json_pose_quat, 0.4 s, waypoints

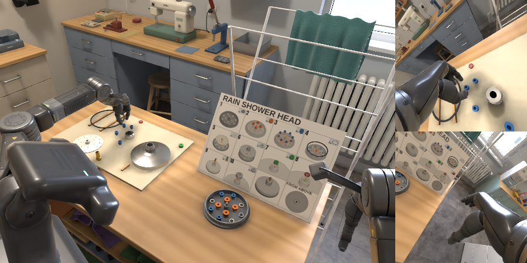R 557 -275 255, 0 0 -100, 97 24 0, 96, tips 15 -12 123, 21 106 124, 4 106 125, -13 107 122, -28 104 102. L 558 641 51, 0 0 -100, -91 -42 0, 15, tips 15 -26 124, 15 -69 125, 7 -44 75, -10 -40 66, -21 -39 59. Base. Camera 61 -323 748, 57 58 -58, 73 -68 3
{"right": {"position": [0.557, -0.275, 0.255], "rotation": [0.001, -0.618, -0.786, 0.001], "gripper": 0.096, "thumb": [0.015, -0.012, 0.123], "index": [0.021, 0.106, 0.124], "middle": [0.004, 0.106, 0.125], "ring": [-0.013, 0.107, 0.122], "little": [-0.028, 0.104, 0.102]}, "left": {"position": [0.558, 0.641, 0.051], "rotation": [0.002, 0.842, -0.540, 0.000], "gripper": 0.015, "thumb": [0.015, -0.026, 0.124], "index": [0.015, -0.069, 0.125], "middle": [0.007, -0.044, 0.075], "ring": [-0.010, -0.040, 0.066], "little": [-0.021, -0.039, 0.059]}, "base": [0.000, 0.000, 0.000]}

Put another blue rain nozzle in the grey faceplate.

{"left": {"position": [0.558, 0.643, 0.026], "gripper": 0.016}}
